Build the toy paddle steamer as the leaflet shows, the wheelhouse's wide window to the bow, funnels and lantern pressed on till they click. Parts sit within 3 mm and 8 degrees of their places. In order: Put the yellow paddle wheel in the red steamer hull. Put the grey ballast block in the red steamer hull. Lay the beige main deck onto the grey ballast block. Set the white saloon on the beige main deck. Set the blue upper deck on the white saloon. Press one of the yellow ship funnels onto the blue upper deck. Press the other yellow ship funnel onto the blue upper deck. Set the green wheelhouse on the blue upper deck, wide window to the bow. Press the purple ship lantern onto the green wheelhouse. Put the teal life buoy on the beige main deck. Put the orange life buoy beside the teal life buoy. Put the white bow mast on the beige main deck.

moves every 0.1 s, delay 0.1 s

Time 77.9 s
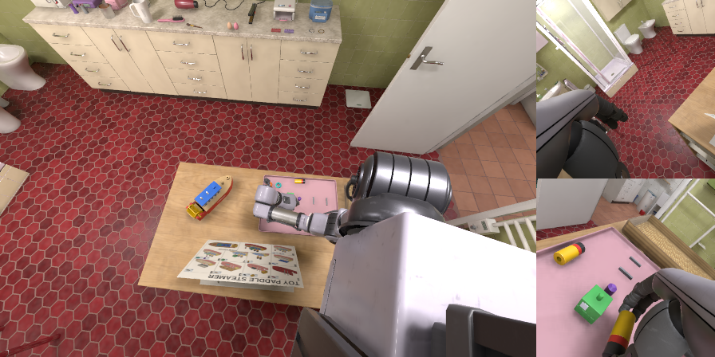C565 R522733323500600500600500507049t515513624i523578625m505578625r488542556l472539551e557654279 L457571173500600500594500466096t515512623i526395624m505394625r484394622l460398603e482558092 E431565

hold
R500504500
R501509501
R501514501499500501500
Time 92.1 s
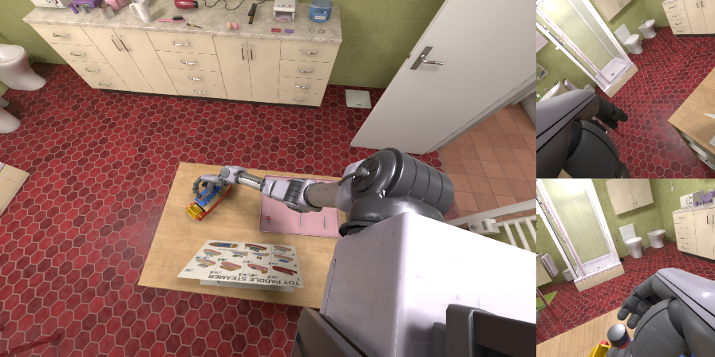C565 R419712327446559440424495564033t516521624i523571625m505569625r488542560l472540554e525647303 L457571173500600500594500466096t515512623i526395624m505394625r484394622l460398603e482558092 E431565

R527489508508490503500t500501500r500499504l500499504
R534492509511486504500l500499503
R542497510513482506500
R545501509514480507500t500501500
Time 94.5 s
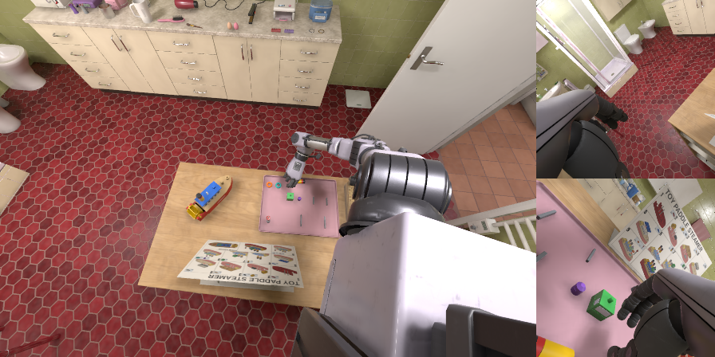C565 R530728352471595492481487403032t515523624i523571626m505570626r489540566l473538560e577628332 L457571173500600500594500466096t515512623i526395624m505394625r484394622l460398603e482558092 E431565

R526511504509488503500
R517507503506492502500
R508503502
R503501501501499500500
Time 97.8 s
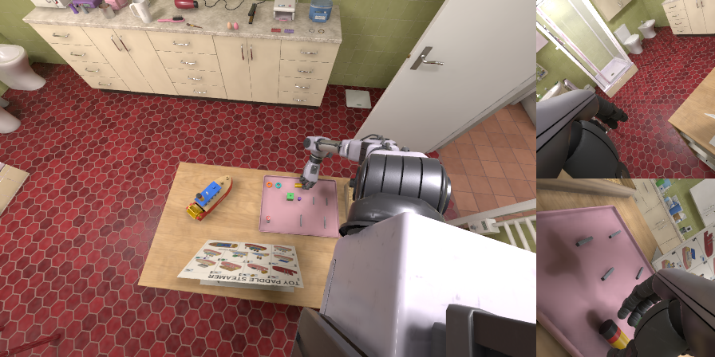C565 R547733354466594500501500400037t515521625i523573626m505573626r489540566l473538560e582627331 L457571173500600500594500466096t515512623i526395624m505394625r484394622l460398603e482558092 E431565

R499506495
R498507495
R498510497
R498512499
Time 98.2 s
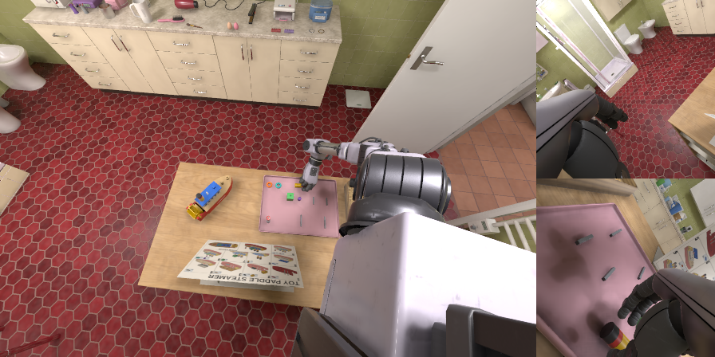C565 R547736352466594500501500400037t515521625i523573626m505573626r489540566l473538560e581628329 L457571173500600500594500466096t515512623i526395624m505394625r484394622l460398603e482558092 E431565

R497512499
R498508499
R500504500
hold
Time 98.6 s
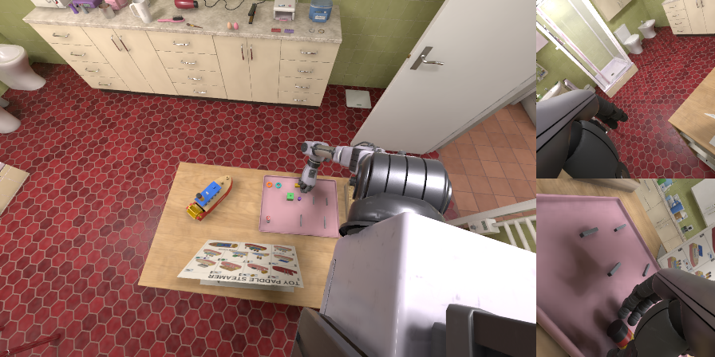C565 R546740352466594500501500400037t515521625i523573626m505573626r489540566l473538560e576632328 L457571173500600500594500466096t515512623i526395624m505394625r484394622l460398603e482558092 E431565

hold
Rt500503500i500496500m500497500
Rt500506500i499493500m500494500
R500501500t500506500
Rt500505500i499491499m500494500
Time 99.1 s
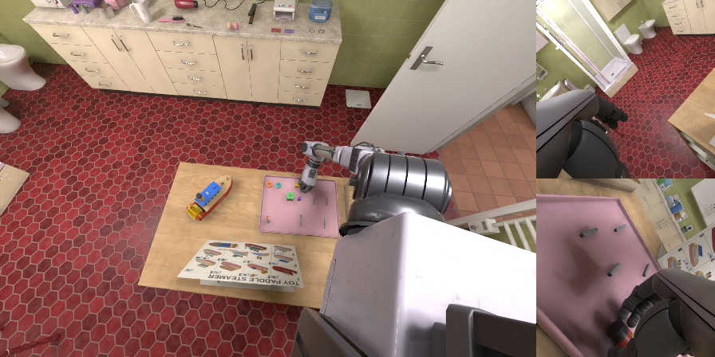C565 R546740352466594499501500400030t515525625i523571626m505569626r489540566l473538560e576632328 L457571173500600500594500466096t515512623i526395624m505394625r484394622l460398603e482558092 E431565

R500501501t500505500i499490499m500494500
Rt500505500i499490499m500494500
Rt500502500i499493500m500499500
Rt501514496i499492498m500493497r500500499l500500499
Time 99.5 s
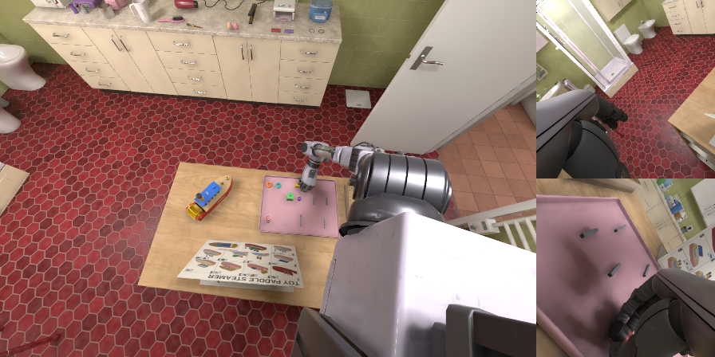C565 R546740352466594499501500400021t515528625i522564626m505564626r489540566l473538560e576632328 L457571173500600500594500466096t515512623i526395624m505394625r484394622l460398603e482558092 E431565

Rt503528489i499485494m500487493r500500497l500500497
Rt505538481i498479490m500481490
R499500501500501500500t505536482r500500497l500500498
R498497500t504531487i499482493m500484493r500500497l500500498
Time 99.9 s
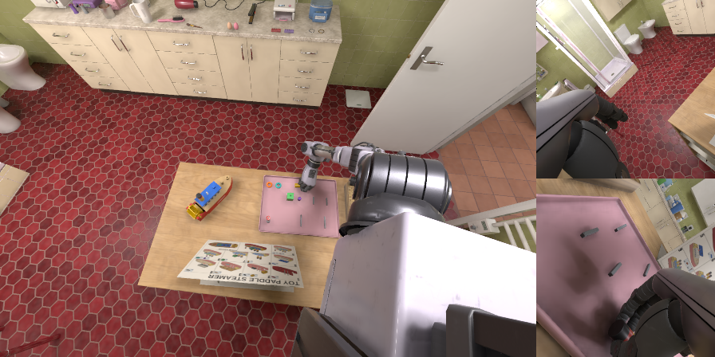C565 R546740352466594500501500400017t514531624i522563625m505563625r489540563l473538557e576632328 L457571173500600500594500466096t515512623i526395624m505394625r484394622l460398603e482558092 E431565

R496494500500503499500t504527490i499485495m500486495l500500498
R490489499500507498500r500500497l500500498
R482484497499511497500l500501498
R472481495497517496500m500486494r500501497l500501498
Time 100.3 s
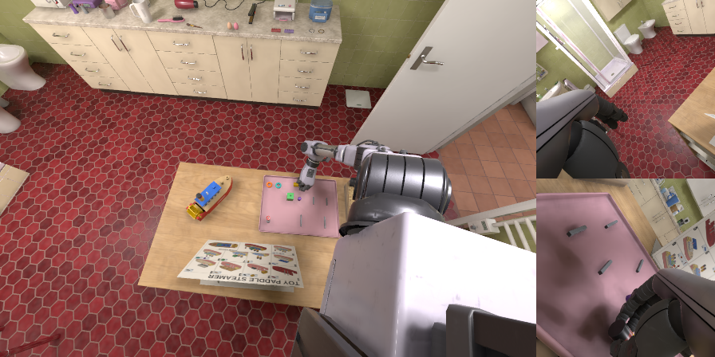C565 R543737352468595502493500400017t515530624i522563625m505562626r489540559l473538554e579630328 L457571173500600500594500466096t515512623i526395624m505394625r484394622l460398603e482558092 E431565

R465480494495522495500t504531487i499483494m500485493l500501498
R460481493493525495500t504530488i499484494r500501498l500501498
R459483492493526496500t504533486i499482493m500484492r500501499l500501498
R457484492492526497500t505536483i498480492m500482491r500501499
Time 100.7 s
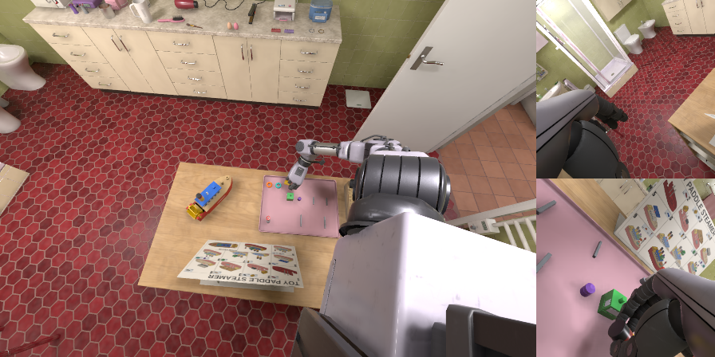C565 R529729349477597504463495407017t515530624i522562625m505562625r488542557l472540552e585626330 L457571173500600500594500466096t515512623i526395624m505394625r484394622l460398603e482558092 E431565

R457484492491526497500t505538482m500481491r500501499
R455485492489526497500
R456486492488525498500
R456487492488525499500
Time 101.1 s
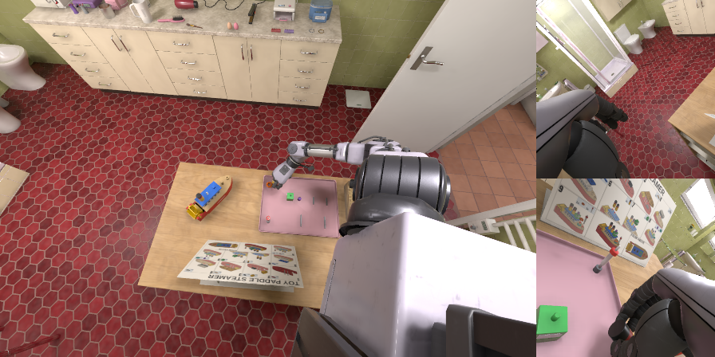C565 R511723345483598498431486429017t514530624i522562625m505562625r488543556l472540551e585626329 L457571173500600500594500466096t515512623i526395624m505394625r484394622l460398603e482558092 E431565

R457488492487525499500t505534485i498481493m500483492
R457489492486524499500t506538482i498480492m500481491
R456489493486523500500
R456489493485523501500
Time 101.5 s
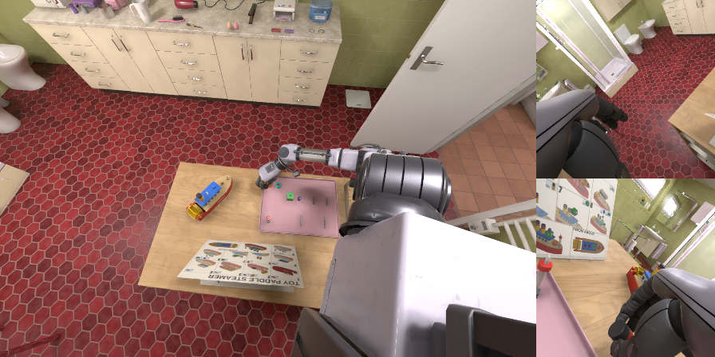C565 R493717341482597485411477461017t514530624i522562625m505562625r488543555l472540551e581631326 L457571173500600500594500466096t515512623i526395624m505394625r484394622l460398603e482558092 E431565

R457490493484523501500
R458490494483522501500
R457491494482521502500
R459492495482520503500
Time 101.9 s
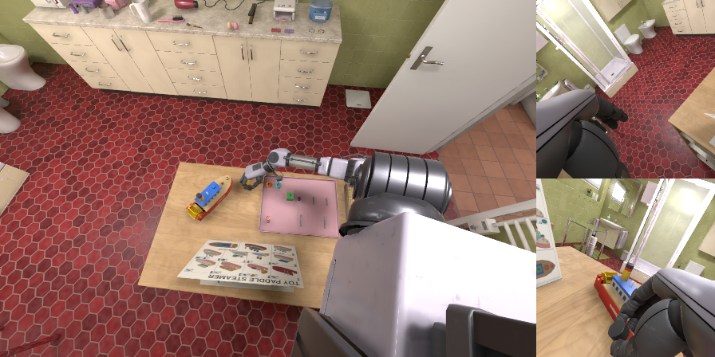C565 R474713337474592469404472497017t514530624i522562625m505562625r488543555l472540551e574638320 L457571173500600500594500466096t515512623i526395624m505394625r484394622l460398603e482558092 E431565

R459493495481520503500
R459493496481520503500
R460494497481519504500
R462495497480518505500
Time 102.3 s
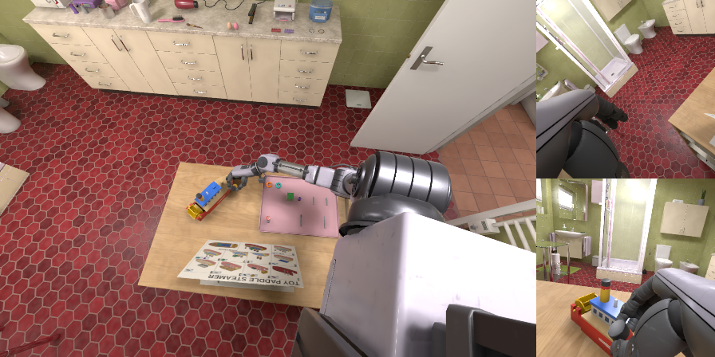C565 R456709334460579454409473533017t514530624i522562625m505562625r488543555l472540551e563645314 L457571173500600500594500466096t515512623i526395624m505394625r484394622l460398603e482558092 E431565

R463495498480518505500
R464495499479517505500
R465495499479517506500t505534485i498481493m500483492
R466497500479516507500t505533485i499482493
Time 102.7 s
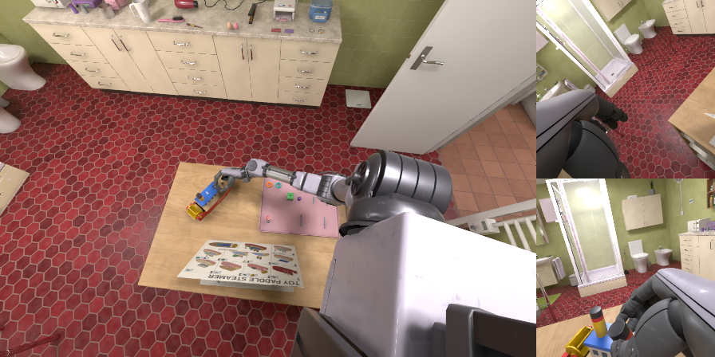C565 R440707333442560445423482561017t514530624i522562625m505562625r488543555l472540551e552648309 L457571173500600500594500466096t515512623i526395624m505394625r484394622l460398603e482558092 E431565

R469499500479514506500t505529488i499484494m500486493
R474501502482512506500t505528489i499485495m500486494
R481503501486510505500t505531487i499483494m500485493
R488506501491506503500t503528489i499485495m500487494
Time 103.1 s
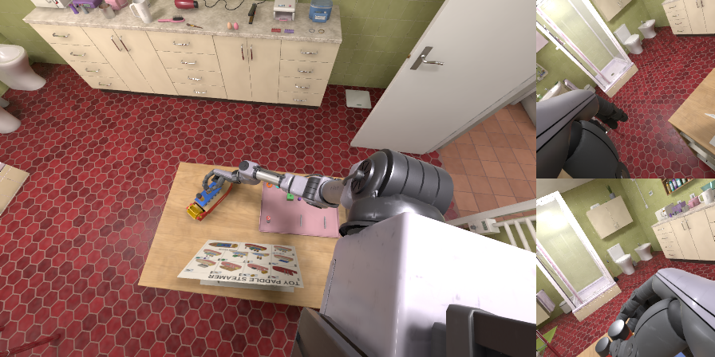C565 R427706333427539444438495578017t515530624i522562626m505562625r488543555l472540551e541649307 L457571173500600500594500466096t515512623i526395624m505394625r484394622l460398603e482558092 E431565

R493506500496503501500
hold
hold
R501501501500500500500
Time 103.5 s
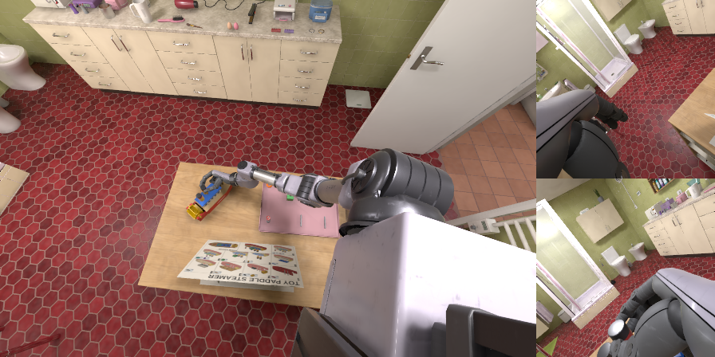C565 R425707333424534445441499581017t515530624i522563626m505562625r488543555l472540551e536648308 L457571173500600500594500466096t515512623i526395624m505394625r484394622l460398603e482558092 E431565

R500500501
R500500500
hold
R500501499502500498500
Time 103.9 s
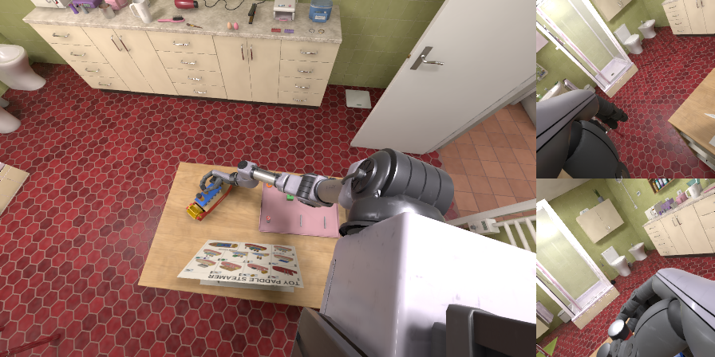C565 R425707333424534445441499581017t515530624i522563626m505562625r488543555l472540551e536648308 L457571173500600500594500466096t515512623i526395624m505394625r484394622l460398603e482558092 E431565

R499502499505500497500
R499503499505500498500
R499504500503500499500
R500504500
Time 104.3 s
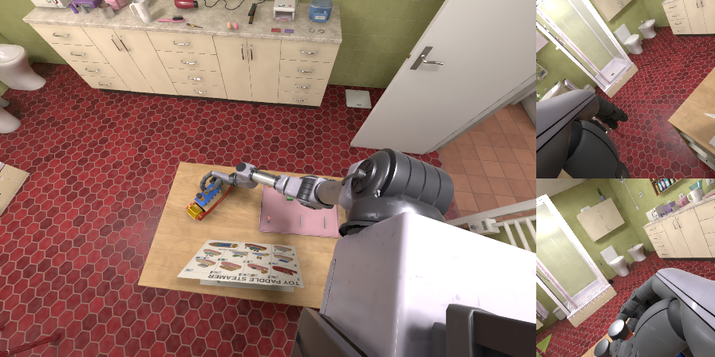C565 R425708333425539447441496581017t515530624i522563626m505562625r488543555l472540551e536649306 L457571173500600500594500466096t515512623i526395624m505394625r484394622l460398603e482558092 E431565

R500503500
R500502500
hold
hold
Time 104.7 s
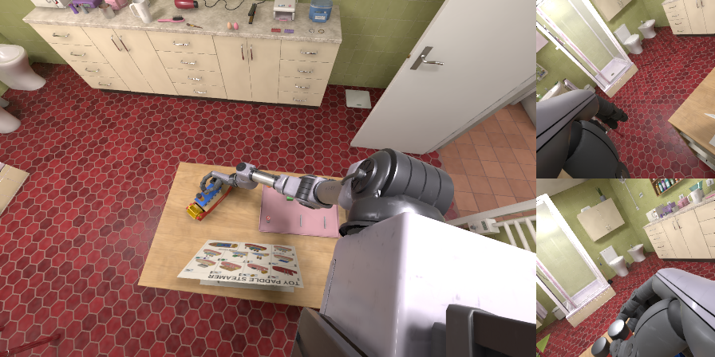C565 R424709333425539447441496581017t515530624i522563626m505562625r488543555l472540551e535648306 L457571173500600500594500466096t515512623i526395624m505394625r484394622l460398603e482558092 E431565

hold
R501503499
R501507499
R501511499
R500511499
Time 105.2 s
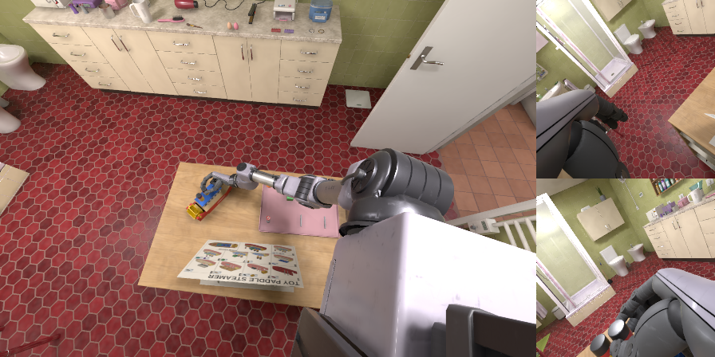C565 R425711332425539447441496581017t515530624i522563626m505562625r488543555l472540551e534648307 L457571173500600500594500466096t515512623i526395624m505394625r484394622l460398603e482558092 E431565

R500511499
R500510500
R502510499t502531487i499482493m500485493
R503510498t501534485i498480492m500484493
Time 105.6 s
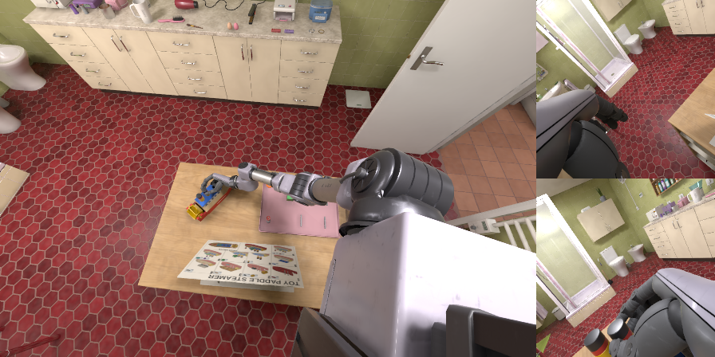C565 R424714333425539447441496581017t517530624i522563626m505562625r488543555l472540551e530646309 L456571173500600500594500466096t515512623i526395624m505394625r484394622l460398603e482558092 E431565

R503509498500500498500t503538482i498479491m500482491
hold
R503507498
R503505497m500483492
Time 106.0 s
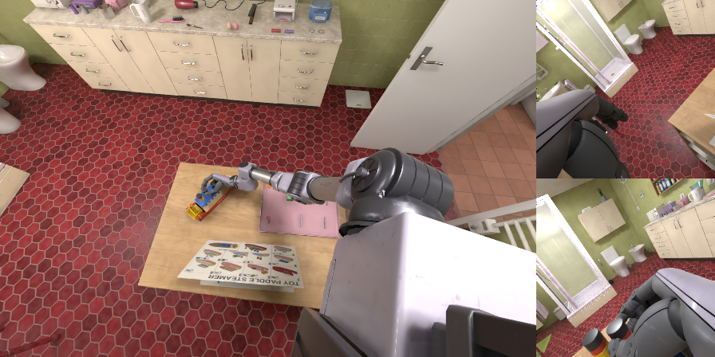C565 R424715333425538447441495580016t518530624i522562625m505561624r488543555l472540551e528646309 L456571173500600500594500466096t515512623i526395624m505394625r484394622l460398603e482558092 E431565

R503502497
R503499497
R502498498
R501497498
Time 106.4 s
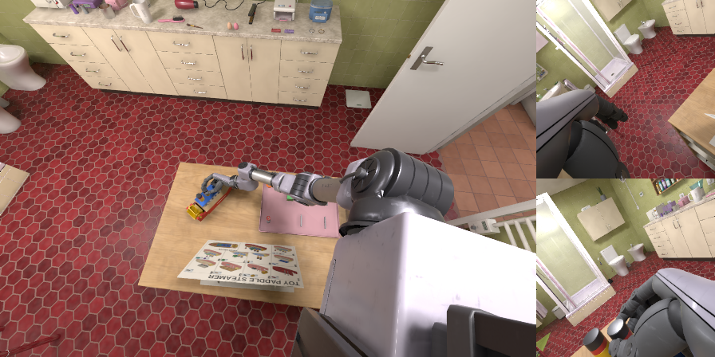C565 R425714332425540447441496580017t516530624i522562625m505562625r488543555l472540551e531647308 L457571173500600500594500466096t515512623i526395624m505394625r484394622l460398603e482558092 E431565

Rt504535484i498481493m500483492
Rt504529488i499484494m500486493
Rt505533486i499482493m500484492
R499498501t506536483i498480492m500482491
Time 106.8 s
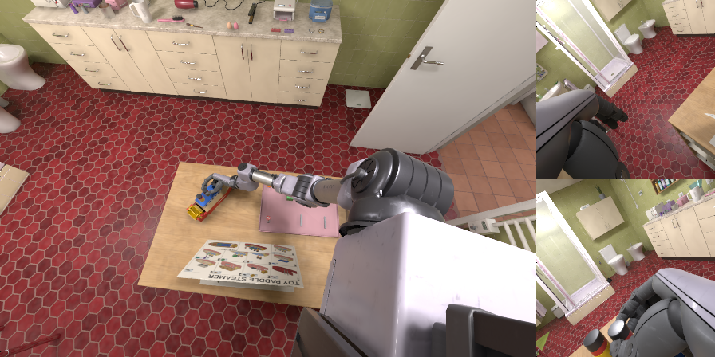C565 R425714332425540447441497581017t515530624i522562625m505562625r488543555l472540551e532647307 L457571173500600500594500466096t515512623i526395624m505394625r484394622l460398603e482558092 E431565

Rt506538482m500481491
hold
hold
Rt505530488i499484494m500485493
R500500501t501510497i500495498m500495498
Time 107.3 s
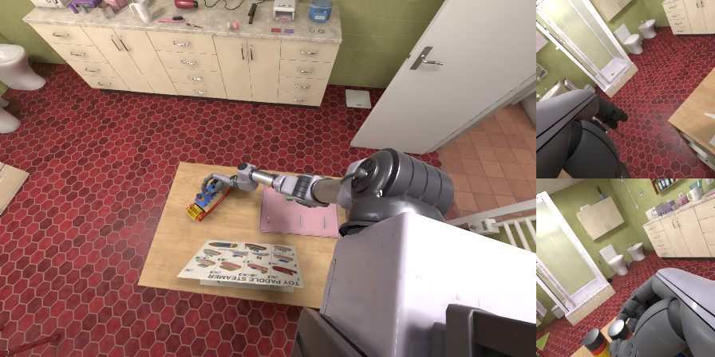C565 R425713332425540447441496581017t516530624i522562625m505562625r488543555l472540551e532647308 L457571173500600500594500466096t515512623i526395624m505394625r484394622l460398603e482558092 E431565

Rt500499500i500501500m500501500
hold
Ri500501500m500501500
Rt500501500i500501500
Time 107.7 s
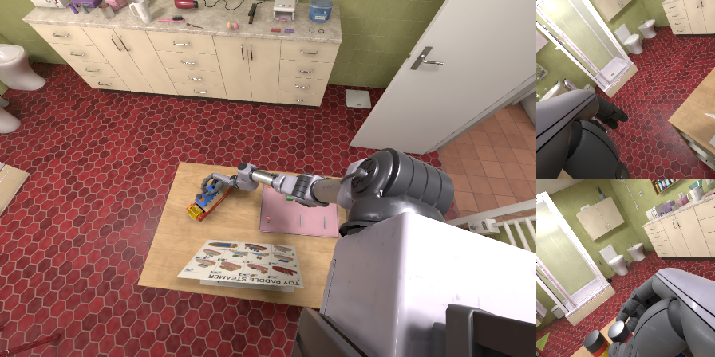C565 R425713332425540447441496581021t515527625i522564625m505563625r488543555l472540551e532647308 L457571173500600500594500466096t515512623i526395624m505394625r484394622l460398603e482558092 E431565

R500501500t501499500i500503500m500503500
R500500500t501495500i501506500m500507500r500499503l500499502
R502497501t500491499i501509500m500510500r500499505l501498505
R506494502t500490499i501510500m500510500r500499506l501498506
R515489505501498499500t499493500i501508500m500508500r500499506l500499505
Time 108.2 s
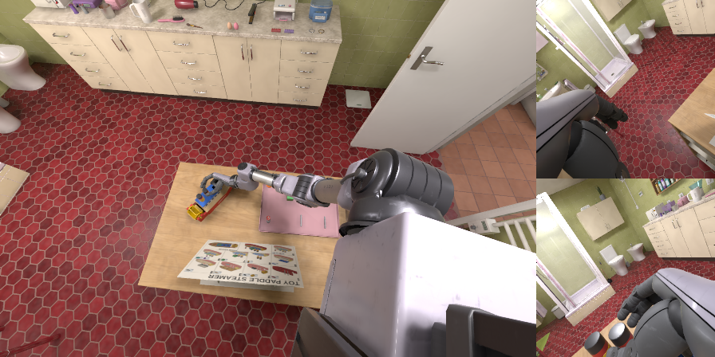C565 R425712332425540447441496581036t515520624i523572625m505572625r488542559l473538554e533647308 L457571173500600500594500466096t515512623i526395624m505394625r484394622l460398603e482558092 E431565

R525485506503496498500r500499505l500500504
R539488505507492496500
R551494502510489494500r500499502
R560500501512486492500
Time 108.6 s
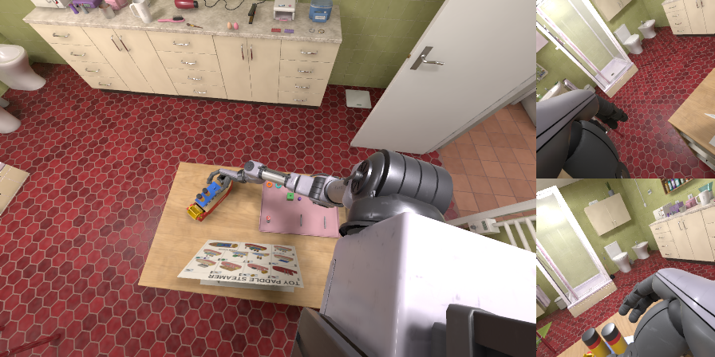C565 R438708335432547444434493575048t515515624i523578625m505578625r489541565l473538559e546649308 L457571173500600500594500466096t515512623i526395624m505394625r484394622l460398603e482558092 E431565

R563503500513485492500
R564506500513484492500t500501500
R564508500513484492500
R564510500513484491500
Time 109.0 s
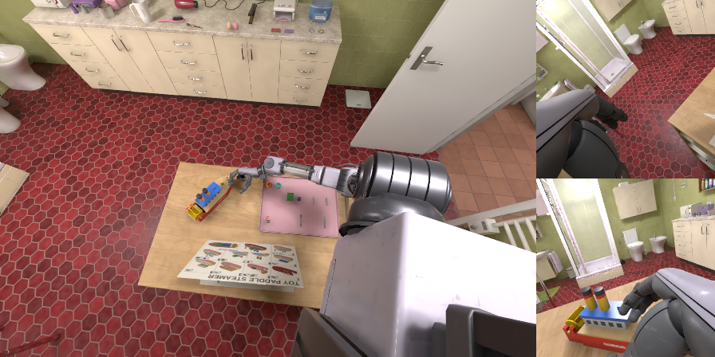C565 R465710335450565442419490558048t515516624i523578625m505578625r489540566l473538559e568643314 L457571173500600500594500466096t515512623i526395624m505394625r484394622l460398603e482558092 E431565

R564511500513484491500
R562513500513484492500
R562515500513485492500
R561517499512485492500
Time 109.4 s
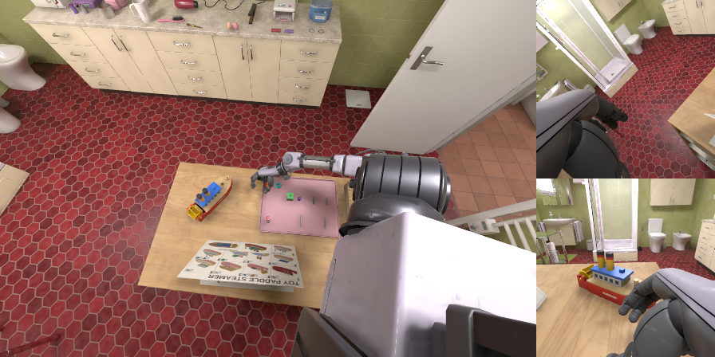C565 R492716336472581448407490536047t515516624i523578625m505578625r489540566l473538559e584633322 L457571173500600500594500466096t515512623i526395624m505394625r484394622l460398603e482558092 E431565

R560518499512485491500
R559520500512486492500
R553519499511487493500
R540516499508490494500
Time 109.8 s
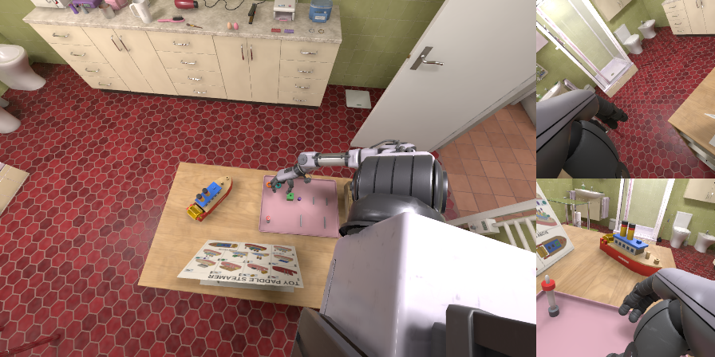C565 R518724337491591460401496515047t515516624i523578625m505578625r489540566l473538559e593624325 L457571173500600500594500466096t515512623i526395624m505394625r484394622l460398603e482558092 E431565

R525511500505494496500
R512506500502497498500
R505502499501499499500
R499500500
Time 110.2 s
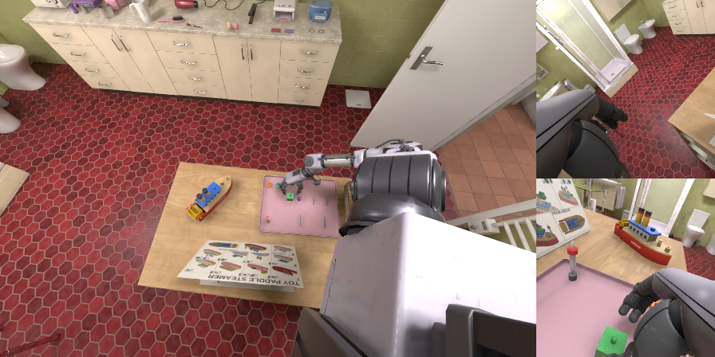C565 R528728337498594466400500507047t515516624i523578625m505578625r489540566l473538559e596622324 L457571173500600500594500466096t515512623i526395624m505394625r484394622l460398603e482558092 E431565

R499500500
hold
hold
R500502500
R500506499
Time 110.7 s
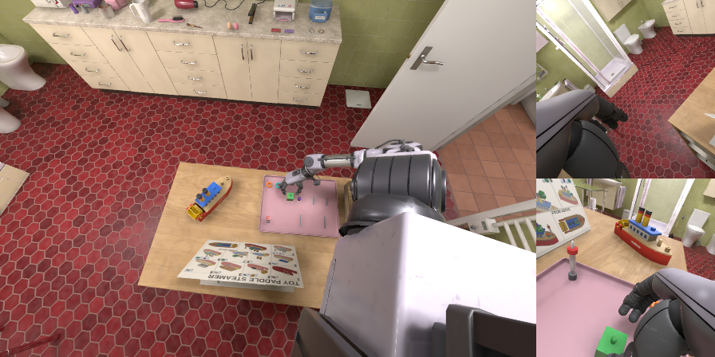C565 R528728337498594466400501507047t515516624i523578625m505578625r489540566l473538559e597622324 L457571173500600500594500466096t515512623i526395624m505394625r484394622l460398603e482558092 E431565

R500511498500499500500
R500514497
R499515497
R500515497
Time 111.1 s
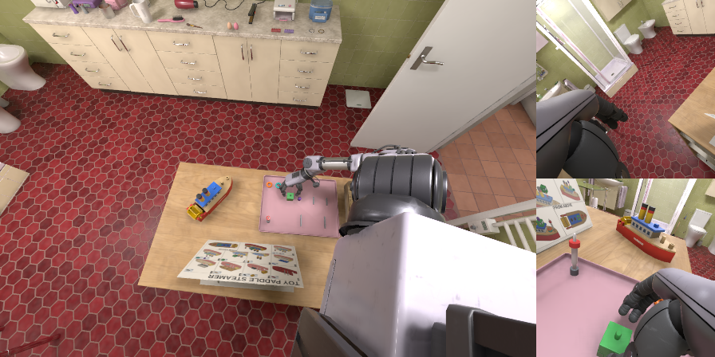C565 R528733336498594466400501506047t515516624i523578625m505578625r489540566l473538559e594626322 L457571173500600500594500466096t515512623i526395624m505394625r484394622l460398603e482558092 E431565

R500512498
R500508499
hold
hold
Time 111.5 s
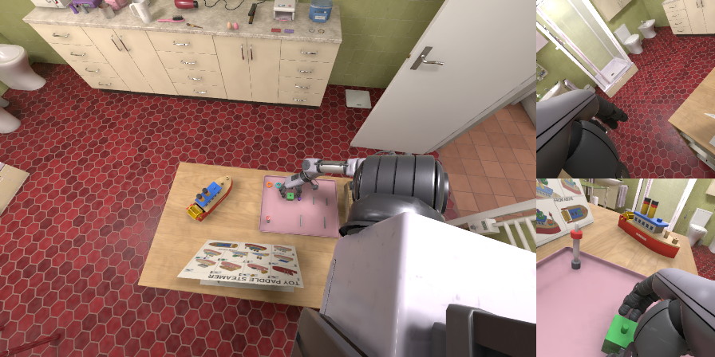C565 R527737335498594466400501506047t515516624i523578625m505578625r489540566l473538559e591630319 L457571173500600500594500466096t515512623i526395624m505394625r484394622l460398603e482558092 E431565

hold
Rt500504500i500496500m500496500
Rt500505500i500495500m500495500
Rt500505500i500495500m500495500
Rt500504500i500495500m500495500
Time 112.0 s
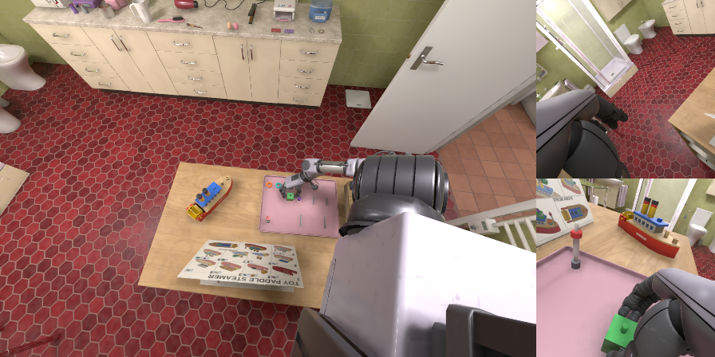C565 R527737335499594466400501506039t515520624i523574625m505574625r489540566l473538559e591630319 L457571173500600500594500466096t515512623i526395624m505394625r484394622l460398603e482558092 E431565

Rt500504500i500495500m500495500
Rt500504500i499495500m500495500
Rt500505500i499495500m500495500
Rt501507498i500496499m500497499
Rt502522493i499490497m500490496r500501498l500500498
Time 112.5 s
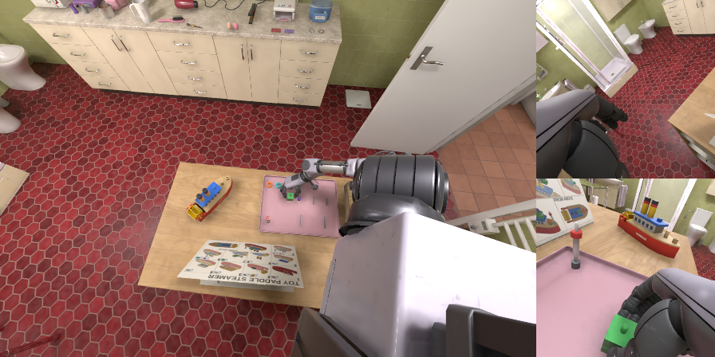C565 R527737335498594466400501506031t515523625i522569626m505569626r489540566l473538559e591630319 L457571173500600500594500466096t515512623i526395624m505394625r484394622l460398603e482558092 E431565

R501501500t504536486i499483494m500484493r500500497
R499499500t504538484i498481493m500482492r500500497l500500497
R497495500t504538485i498480493m500481492r500500497
R490490501500502500500r500500497l500500498
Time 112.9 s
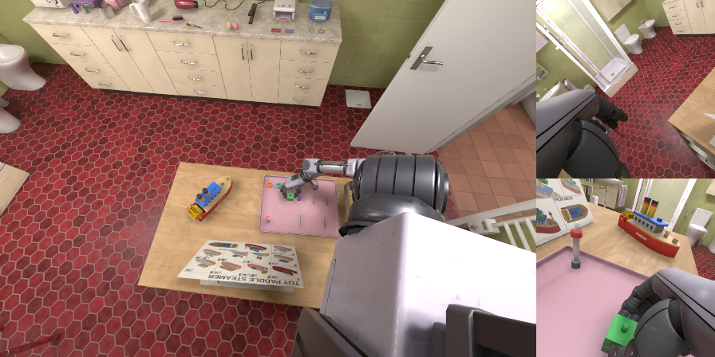C565 R527737335498594466400501506028t515525624i522568625m505568625r489540563l473538557e591630319 L457571173500600500594500466096t515512623i526395624m505394625r484394622l460398603e482558092 E431565

R480484502500504500500r500500497l500500498
R466480502500506500500r500500497l500500498
R453477503500508500500
R444477503500510501500r500501498l500501498
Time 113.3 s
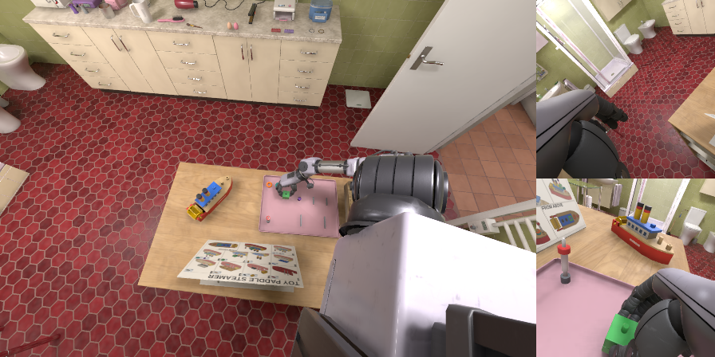C565 R519731336497594466401501511028t514525624i522568625m505568625r489540559l473538554e592629319 L457571173500600500594500466096t515512623i526395624m505394625r484394622l460398603e482558092 E431565

R438477504500511501500
R437480504500512500500
R435481505500512500500t506538484r500501498l500501498
R435483504500512500500
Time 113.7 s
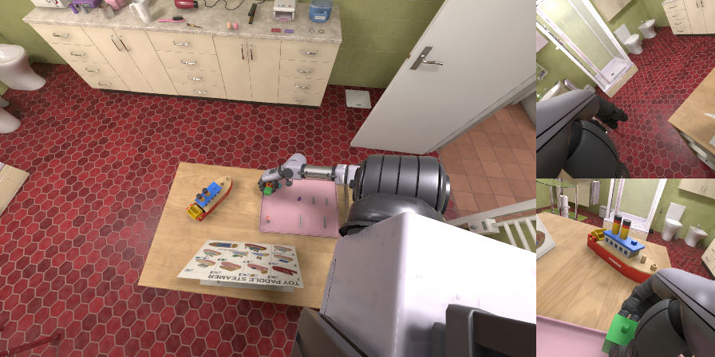C565 R495722337492594466403501526028t514525624i522568625m505568625r488541557l473539553e584637314 L457571173500600500594500466096t515512623i526395624m505394625r484394622l460398603e482558092 E431565

R436485504501512500500
R436487504501511500500
R435488504501511500500
R436490504500512500500
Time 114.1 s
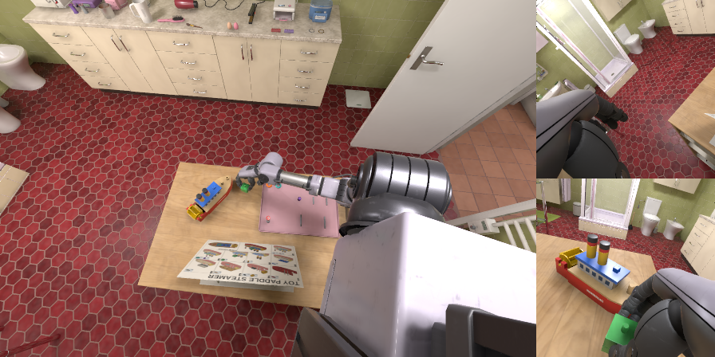C565 R467715338486594468409501542028t514525624i522568625m505568625r488542556l472540551e564648305 L457571173500600500594500466096t515512623i526395624m505394625r484394622l460398603e482558092 E431565

R436492504500512500500
R440495504501511500500
R451499503501509500500
R465503501501506500500
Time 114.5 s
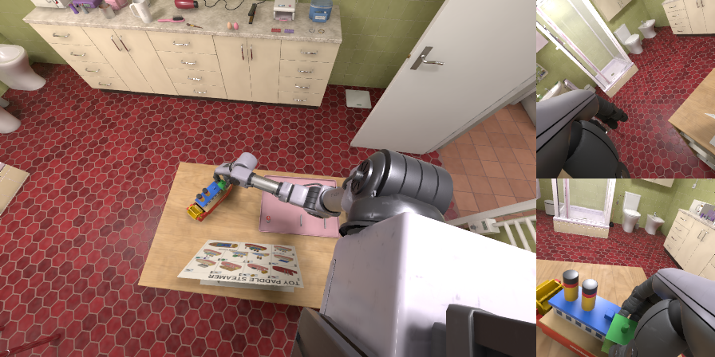C565 R441712340481594471417501556028t514525624i522568625m505568625r488542556l472540551e539651299 L456571173500600500594500466096t515512623i526395624m505394625r484394622l460398603e482558092 E431565

R479504501501504500500
R491504500
R497503500
hold
